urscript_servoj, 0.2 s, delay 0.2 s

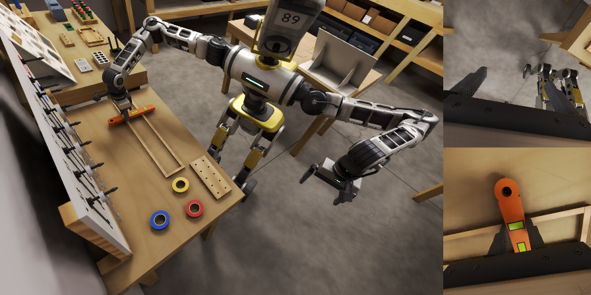R joints 96 80 -117 92 90 -69 -153, 388 -476 26, 0 0 -100, -26 -97 0, 33. L joints 34 106 -24 126 107 -91 28, 286 392 212, 0 0 -100, 0 -100 0, 110. Torso joints 334. Base. Camera 753 215 760, -56 -25 -79, -57 81 16
servoj([1.6747, 1.3933, -2.0342, 1.6070, 1.5779, -1.2107, -2.6715]) # right
rq_move(178) # right
servoj([0.5977, 1.8547, -0.4253, 2.1983, 1.8724, -1.5841, 0.4904]) # left
rq_move(0) # left
set_torso([0.334])
set_base([0.000, 0.000, 0.0000])

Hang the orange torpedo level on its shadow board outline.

servoj([1.7512, 1.5237, -1.9483, 1.8006, 1.4077, -1.1787, -2.5641]) # right
rq_move(255) # right
servoj([0.5983, 1.8556, -0.4259, 2.1984, 1.8728, -1.5836, 0.4899]) # left
set_base([0.000, 0.000, 0.0003])
